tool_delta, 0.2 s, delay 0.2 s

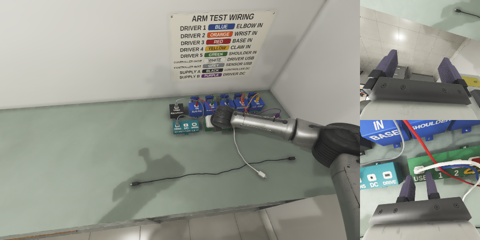R 163 585 434, -5 88 46, 99 0 11, 27. L -386 252 10, 0 100 0, 98 0 17, 94. Base. Head -10 52. Camera 1471, 0 79 62, 100 0 0

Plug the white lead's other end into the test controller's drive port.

R480515442496474487500 L500500501 B500500500 E500500
